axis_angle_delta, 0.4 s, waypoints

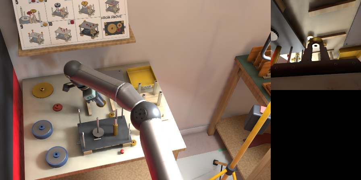R 697 120 92, -3 -44 -90, 99 -11 1, 19. Base. Camera -130 236 1100, 63 -21 -74, -25 -97 6

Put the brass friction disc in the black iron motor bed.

position: -8.4 -3.9 9.3; rotation: 0.02 0.02 -1.00 29.3; gripper: 0.0
